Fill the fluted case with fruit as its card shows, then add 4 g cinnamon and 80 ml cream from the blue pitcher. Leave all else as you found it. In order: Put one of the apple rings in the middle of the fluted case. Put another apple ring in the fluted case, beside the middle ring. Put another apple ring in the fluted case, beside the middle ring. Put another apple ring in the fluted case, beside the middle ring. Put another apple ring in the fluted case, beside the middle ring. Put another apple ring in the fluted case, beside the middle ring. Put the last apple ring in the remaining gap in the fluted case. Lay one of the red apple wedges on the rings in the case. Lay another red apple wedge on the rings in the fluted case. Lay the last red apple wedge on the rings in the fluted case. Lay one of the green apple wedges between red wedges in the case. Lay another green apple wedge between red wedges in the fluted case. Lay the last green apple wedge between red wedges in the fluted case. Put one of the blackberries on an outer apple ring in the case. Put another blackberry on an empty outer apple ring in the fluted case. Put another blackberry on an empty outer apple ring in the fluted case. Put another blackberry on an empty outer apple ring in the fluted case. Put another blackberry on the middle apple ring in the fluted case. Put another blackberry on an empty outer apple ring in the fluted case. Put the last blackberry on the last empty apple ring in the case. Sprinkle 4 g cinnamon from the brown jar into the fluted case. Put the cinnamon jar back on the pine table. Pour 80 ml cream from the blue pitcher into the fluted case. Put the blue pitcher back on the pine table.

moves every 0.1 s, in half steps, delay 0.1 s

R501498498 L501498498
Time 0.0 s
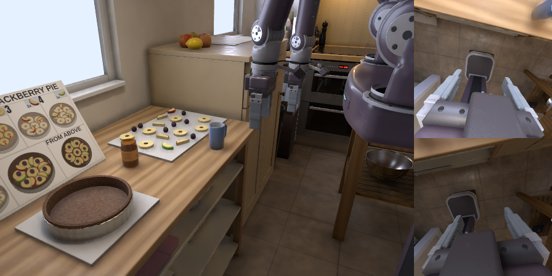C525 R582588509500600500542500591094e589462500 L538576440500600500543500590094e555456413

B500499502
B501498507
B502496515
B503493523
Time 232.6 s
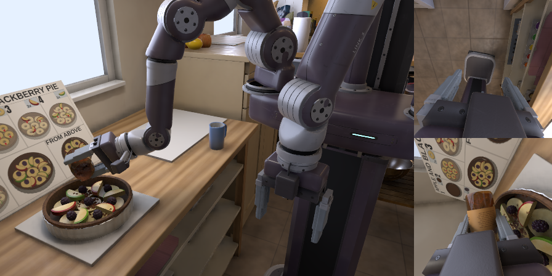C525 R417597414408538493536591520052e487508423 L537593356501600500419500559094e569475368

R513494499478510497500
hold
R502498501499500502500
hold
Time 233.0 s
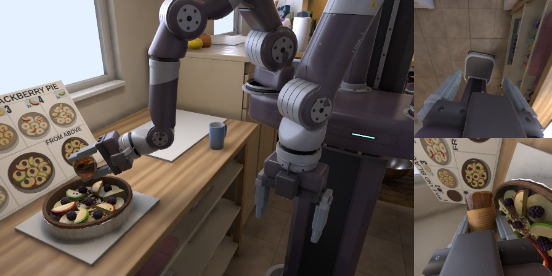C525 R419596414408538494538592505052e487507423 L537593356501600500419500559094e569475368

R502496501500500500500
hold
hold
hold
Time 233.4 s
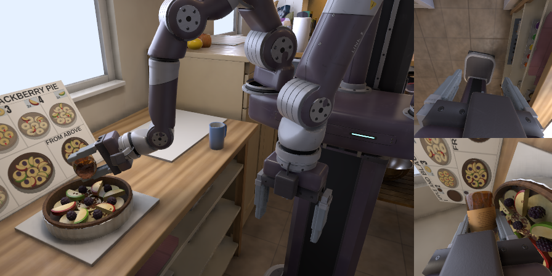C525 R419596414408538493538592505052e487507423 L537593356501600500419500559094e569475368

hold
R506500499515494503500
R511502495531486504500
R512498493540484505500
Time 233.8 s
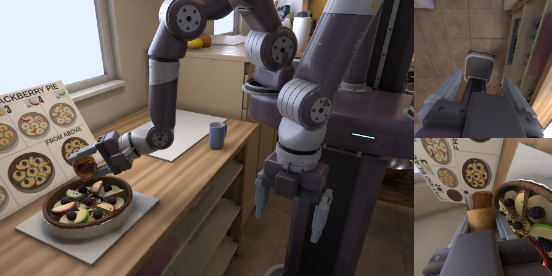C525 R419597414408538493537592514052e487508423 L537593356501600500419500559094e569475368

R511492491541484503500
R511488491541484503500
R513488487538484504500
R526492472524490504500
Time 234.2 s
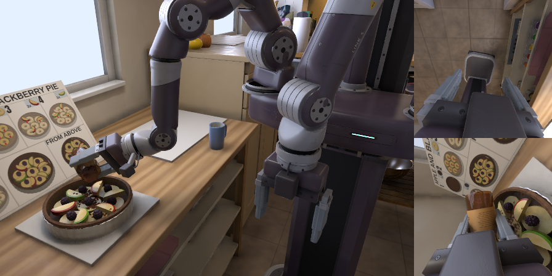C525 R421596412408538494531584545052e488506421 L537593356501600500419500559094e569475368

R531496465
R491496513
R450498563
R469498542
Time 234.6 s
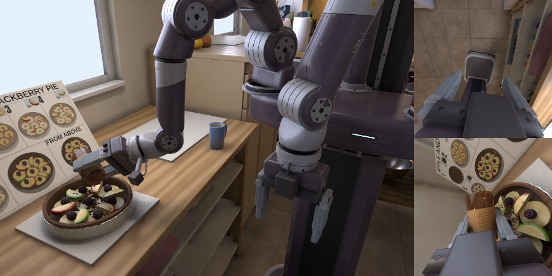C525 R422595411407537494529581552052e487506423 L537593356500600500419500559094e569475368

R514500490497500498500
R523500477484508499500
R509502494468514498500
R494506508459516497500
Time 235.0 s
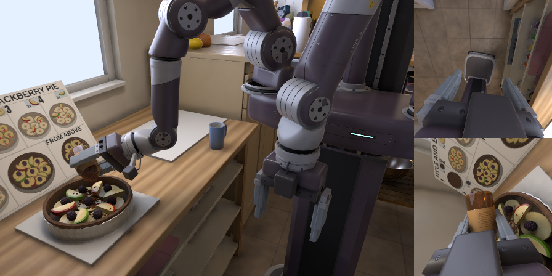C525 R421596412407537494531585544052e488507421 L537593356501600500419500559094e569475368

R491506513459516497500
R492500512460516495500
R496494507465514495500
R498492503478510497500
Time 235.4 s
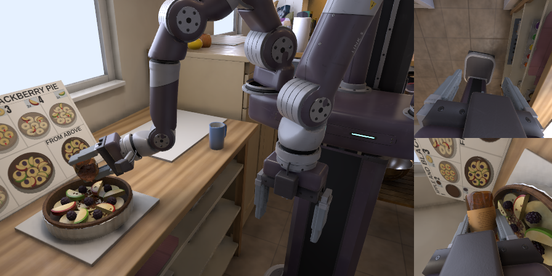C525 R419597414408538493537592512052e487507423 L537593356501600500419500559094e569475368

R502496501493504500500
hold
hold
hold
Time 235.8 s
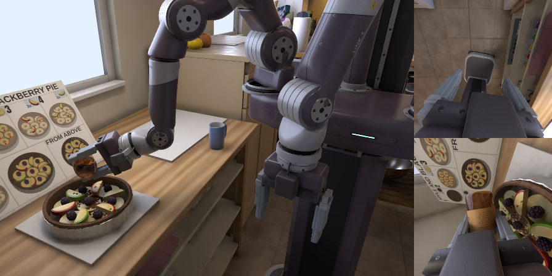C525 R419597414408538493538592505052e487507423 L537593356501600500419500559094e569475368

hold
R513498494515494503500
R522500488531486504500
R527496485540484505500
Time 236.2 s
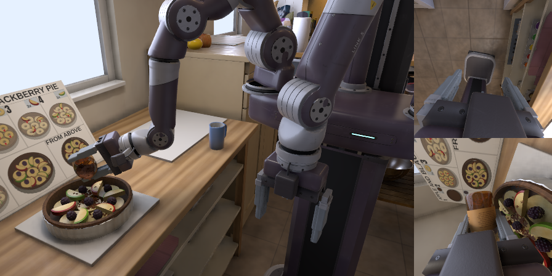C525 R420597413408538494537592514052e488507422 L537593356501600500419500559094e569475368

R528492483540484505500
R528490483541484503500
R531490480538484504500
R537494467525488502500
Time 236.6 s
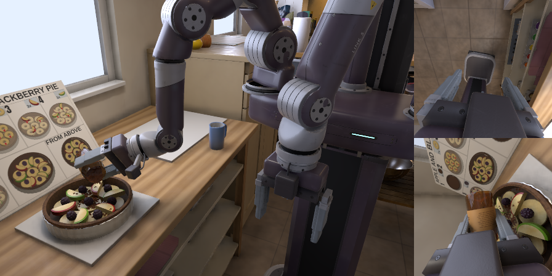C525 R425596410408538494532585541052e490506419 L537593356501600500419500559094e569475368

R533496465
R490496515
R448496564
R469498542
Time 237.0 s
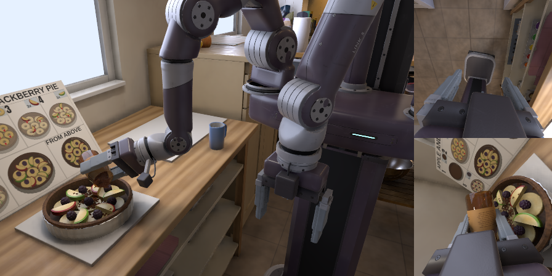C525 R429595407408537493529580552052e492505416 L537593356501600500419500559094e569475368

R514500490497502501500
R516500480483508501500
R494502498468514498500
R477506516459516497500
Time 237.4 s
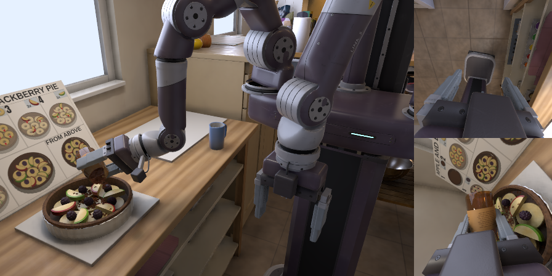C525 R426596409407537493531585544052e490506419 L537593356501600500419500559094e569475368

R474506521457516495500
R477500520460516495500
R482494517465516495500
R490492508478510497500
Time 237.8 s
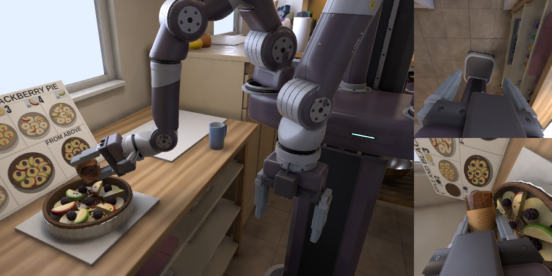C525 R420597413408538493537592512052e487507423 L537593356501600500419500559094e569475368

hold
hold
hold
hold
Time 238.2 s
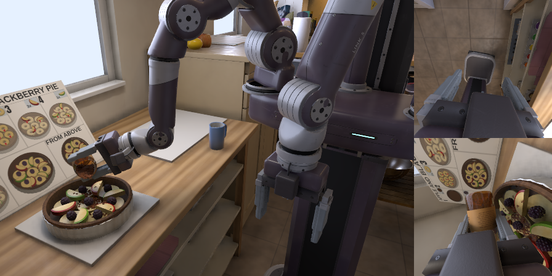C525 R419596414408538493538592505052e487507423 L537593356501600500419500559094e569475368

hold
R506492509475510498500
R508486520452524497500
R510486538443546498500
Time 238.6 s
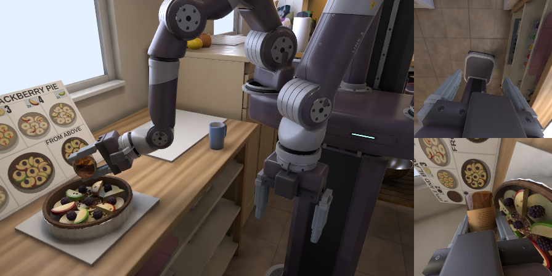C525 R419596415408539494539592492052e488506424 L537593356501600500419500559094e569475368

R514490555442566500500
R517492572442578504500
R520494581444582508500
R523496588447582515500
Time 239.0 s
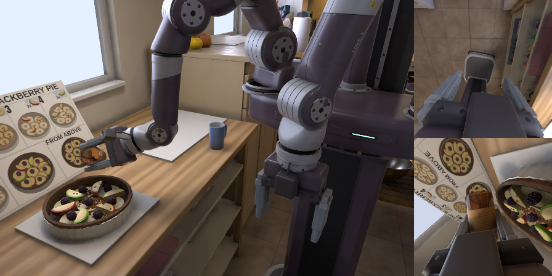C525 R422594428411539521520577440052e490504422 L537593356501600500419500559094e569475368

R525496589448582520500
R528498588450582524500
R529498587454582529500
R530498585458582534500
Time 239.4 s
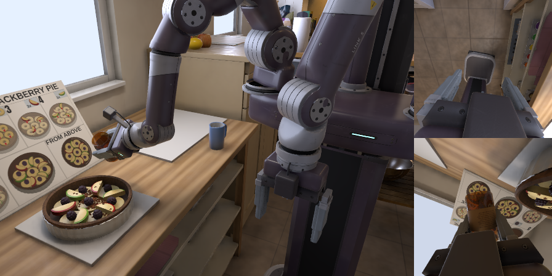C525 R427594446427541555466547419052e489505422 L537593356501600500419500559094e569475368

R530500585460582538500
R529510582465582542500
R530522578472580542500
R529536568484572528500
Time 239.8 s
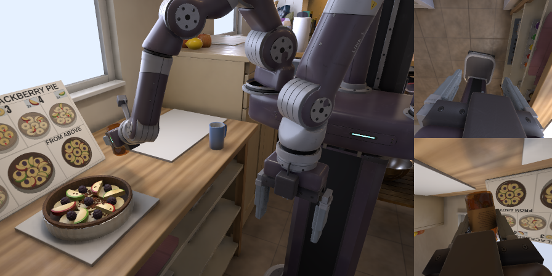C525 R433596464455542579415509447052e485510426 L537593356500600500419500559094e569475368

R527550557495558511500
R521558541499534502500
R512558525
R507544512
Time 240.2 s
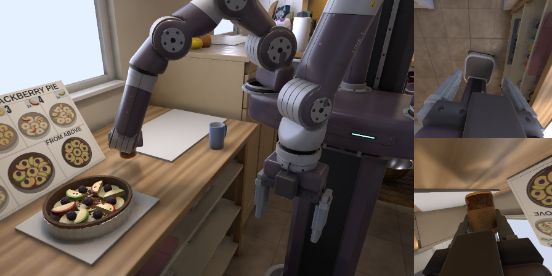C525 R437607474481542589402500480052e479522429 L537593356501600500419500559094e569475368

R505530503
R503518499
R503512499500500500530
hold
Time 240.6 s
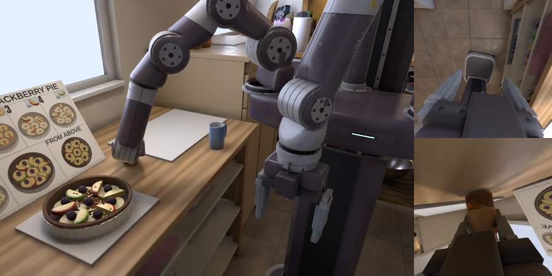C525 R438614475481542589402500479052e478527429 L537593356501600500419500559094e569475368

hold
hold
R502498501
hold
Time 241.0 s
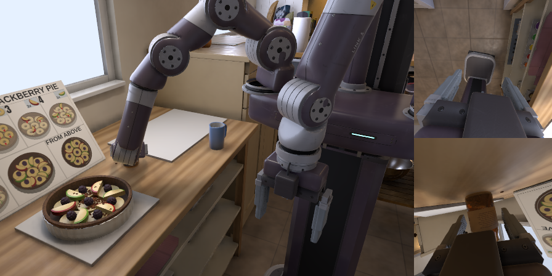C525 R438614475481542589402500479082e478528429 L537593356501600500419500559094e569475368

hold
R503498499
hold
R504496498
R507486483
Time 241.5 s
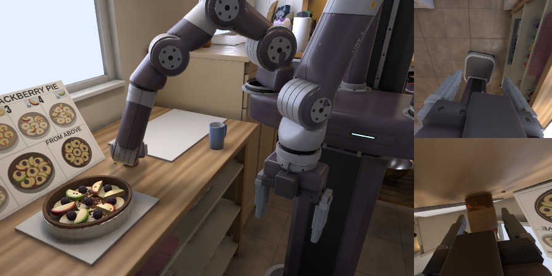C525 R438614475481542589402500479082e478528429 L537593356501600500419500559094e569475368

R509474465
R513458444
R515446438499498497500
R503428473504484483500
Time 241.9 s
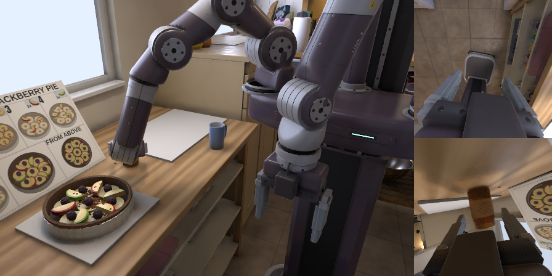C525 R440606464481543588402501478082e481520423 L537593356501600500419500559094e569475368

R491416518512470467500
R485416548517460456500
R484422557520456453500
R487428556523456451500
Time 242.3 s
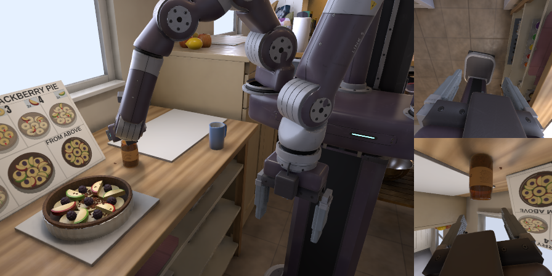C525 R437590472469542585417531454082e484503429 L537593356501600500419500559094e569475368

R488436550525456452500
R492442545528456451500
R497446544530456452500
R499450540531458453500
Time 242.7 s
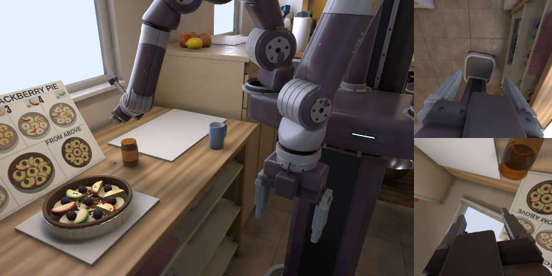C525 R434578482456540580453566441082e488492437 L537593356501600500419500559094e569475368

R503452538531458453500
R505456535533458455500
R508460532535460456500
R507464529537460455500
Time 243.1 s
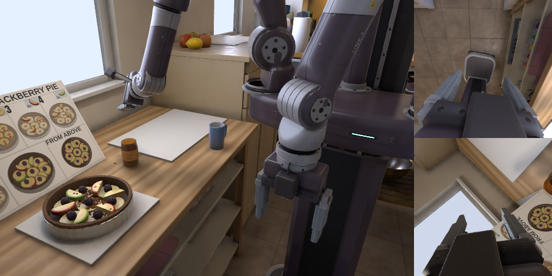C525 R434570488447540575492586449082e493484443 L537593356501600500419500559094e569475368

R508466527537460455500
R512470525537460455500
R513472523539460456500
R515474520539462456500
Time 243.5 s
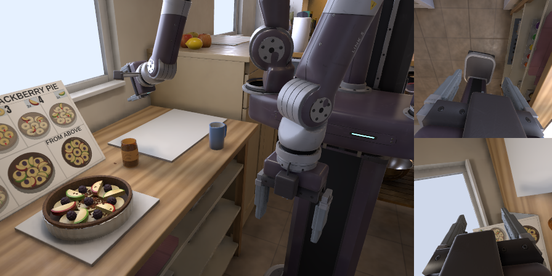C525 R436564494439540568535591478082e498477449 L537593356501600500419500559094e569475368

R515476520541462457500
R517480518541462457500
R518484517542462459500
R519488515542462459500
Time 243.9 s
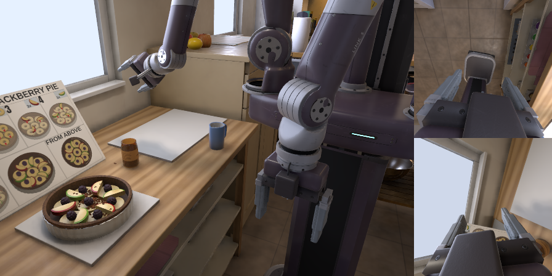C525 R439559498433542561566572523082e505471454 L537593356501600500419500559094e569475368

R519488515542462459500
R520490516542460459500
R520492516541460460500
R523496516543462461500
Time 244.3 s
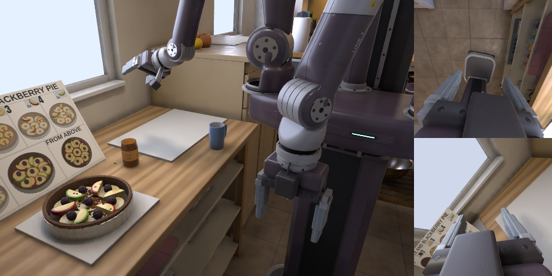C525 R442557501429546554571542557082e508468457 L537593356501600500419500559094e569475368

R523498516543462461500
R528506516542462459500
R539516521539464456500
R562534527530472448500
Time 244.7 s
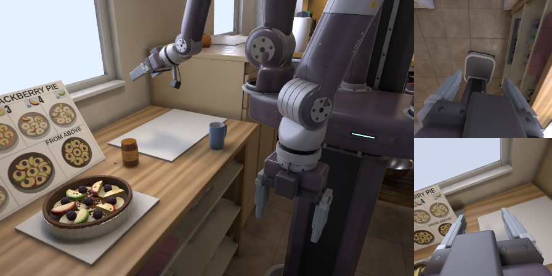C525 R448559505430553548554495584082e513465461 L537593356501600500419500559094e569475368

R583550531522478438500
R595558530515478435500
R601560525510474435500
R606560518505470436500
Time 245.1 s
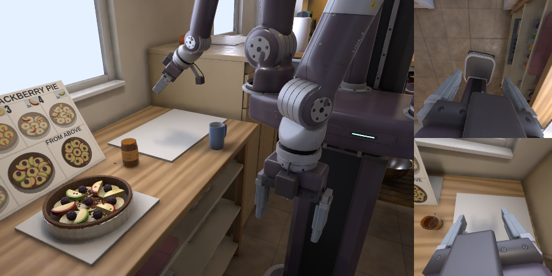C525 R464569510447572545531467589082e516464464 L537593356501600500419500559094e569475368

R607558509499468437500
R608556500492464440500
R609554491485460444500
R609552484478456449500
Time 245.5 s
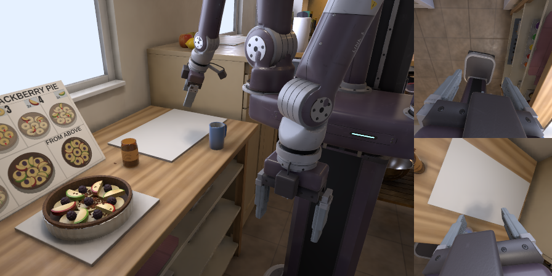C525 R489583510476593529484467593082e519465472 L537593356501600500419500559094e569475368

R608552479473454453500
R592548477473460465500
R572544479476468474500
R548534482482478483500
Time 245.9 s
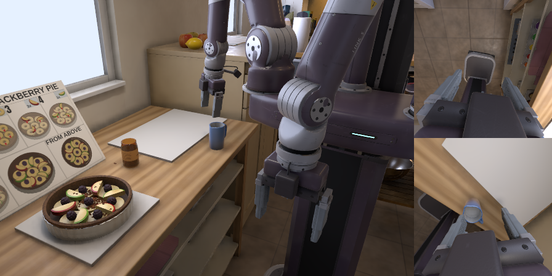C525 R507594505496600506450492586082e516468490 L537593356501600500419500559094e569475368

R532524485487486491500
R516512491493492496500
R507504497
hold
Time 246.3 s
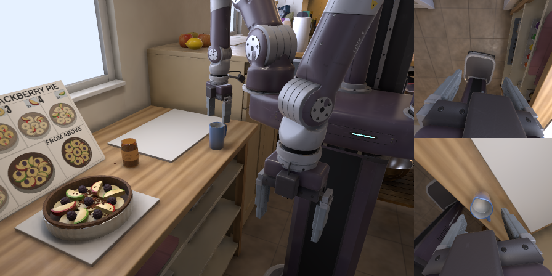C525 R512598503500600500443500582082e516471495 L537593356500600500419500559094e569475368

hold
R500498500500500500500
hold
R498506496500502500500
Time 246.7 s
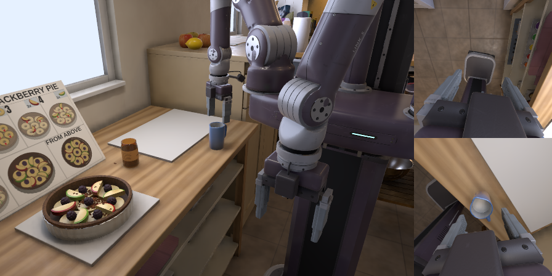C525 R512597503500600500443500582082e516471495 L537593356501600500419500559094e569475368

R494516491500506500500
R494532491500510500500
R496548492500512500500
R499554494500512500500
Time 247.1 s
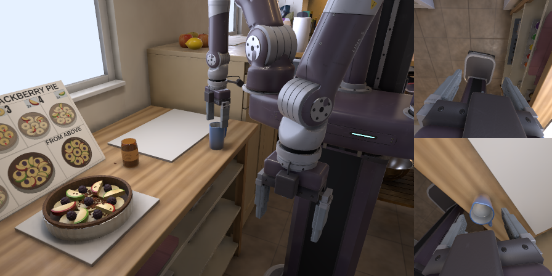C525 R510605502500600500449500586082e514478494 L537593356501600500419500559094e569475368

R502550497502512501500
R502538497502508501500
R501524498
R501516498
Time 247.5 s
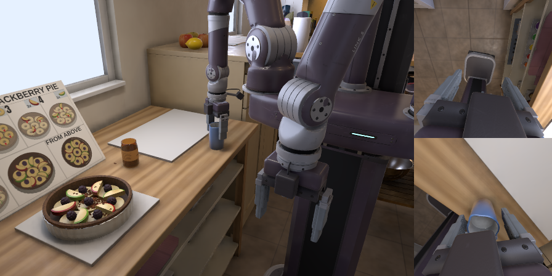C525 R510614502500600500454500589082e515487494 L537593356500600500419500559094e569475368

R503510499
R502504501500500500462
hold
hold
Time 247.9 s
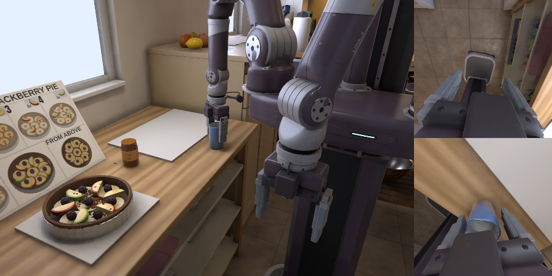C525 R510615502500600500454500589064e515488494 L537593356501600500419500559094e569475368

hold
hold
hold
R501488498
R501474498499500497500
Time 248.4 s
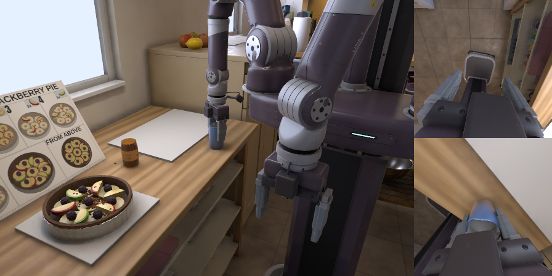C525 R510615502500600500454500589057e515488494 L537593356501600500419500559094e569475368

R502458497497496493500e499464483
R501442498497490491500
R489428502497480493500
R468422508498470499500
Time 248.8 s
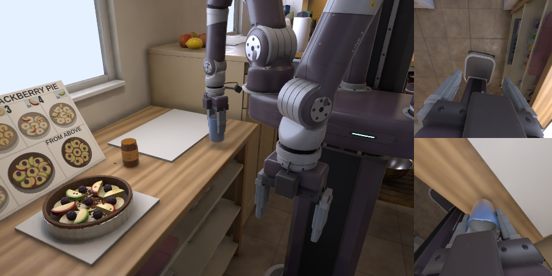C525 R509603502505600499447504585057e515478489 L537593356501600500419500559094e569475368

R446438512498462499500
R422466515498456499500
R410488502497454501500
R410496480499452502500
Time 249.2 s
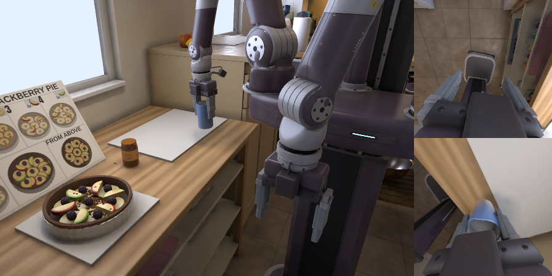C525 R494595504507600499424506565057e508473484 L537593356500600500419500559094e569475368

R418496457501452503500
R427496437499452502500
R435496425499454502500
R441498419499454502500
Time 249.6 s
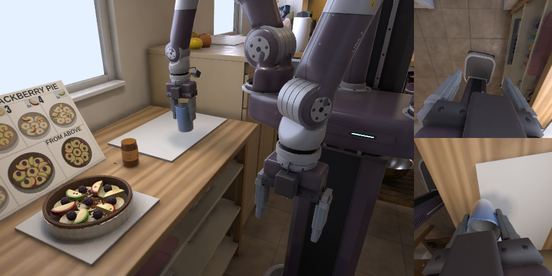C525 R480595495507600501408506539057e500474478 L537593356501600500419500559094e569475368

R448498417497452501500
R453498416497452501500
R458498412497454501500
R464498406497454501500
